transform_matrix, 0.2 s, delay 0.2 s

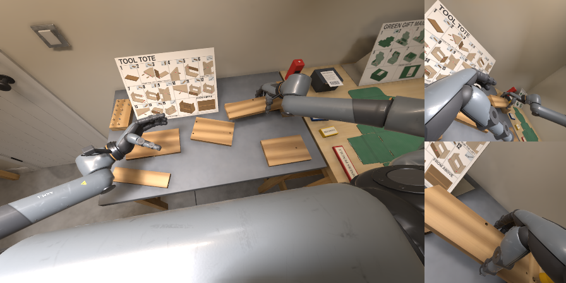R 579 -327 112, 0 0 -100, 99 12 0, 74, tips 17 1 125, 28 92 125, 6 92 124, -17 92 121. L 414 118 239, -15 -99 -2, -99 15 0, 96, tips 17 11 122, 29 -105 124, 6 -105 125, -18 -105 121. Base. Head -9 62. Camera 114 -10 699, 46 -7 -89, -16 -99 0
right matrix: -0.122 0.993 0.004 0.579 0.993 0.122 -0.001 -0.327 -0.001 0.004 -1.000 0.112; gripper: 0.074; thumb: 0.017 0.001 0.125; index: 0.028 0.092 0.125; middle: 0.006 0.092 0.124; ring: -0.017 0.092 0.121
left matrix: -0.003 -0.989 -0.147 0.414 -0.020 0.147 -0.989 0.118 1.000 0.000 -0.020 0.239; gripper: 0.096; thumb: 0.017 0.011 0.122; index: 0.029 -0.105 0.124; middle: 0.006 -0.105 0.125; ring: -0.018 -0.105 0.121
base: 0.000 0.000 0.000
head: -0.159 1.089

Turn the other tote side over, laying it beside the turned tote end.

right matrix: -0.113 0.994 0.000 0.574 0.989 0.112 0.092 -0.306 0.091 0.010 -0.996 0.122; gripper: 0.059; thumb: 0.018 0.034 0.124; index: 0.027 0.073 0.125; middle: 0.006 0.082 0.124; ring: -0.017 0.086 0.121
left matrix: -0.001 -0.994 -0.113 0.431 -0.019 0.113 -0.993 0.118 1.000 0.001 -0.019 0.255
